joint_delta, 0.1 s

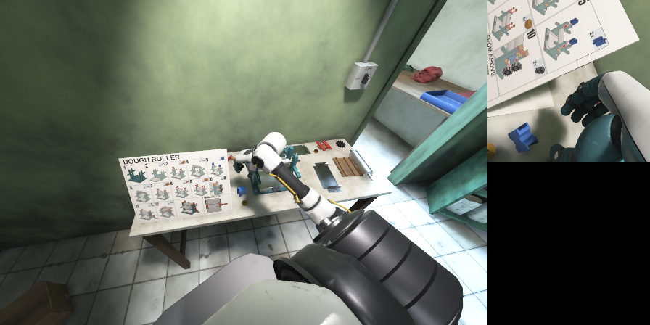R joints 3 36 122 43 -81 -3, 433 -304 166, 0 0 -100, 92 39 0, 36, tips 15 21 124, 21 72 126, 4 72 125, -12 72 122, -27 74 109. Torso joints 448. Base. Head -34 47. Camera 57 -50 720, 56 -38 -73, -56 -83 0

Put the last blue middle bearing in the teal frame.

R478431502381497559499t500500500i500500499m500500500r500500500l500500500 E501500
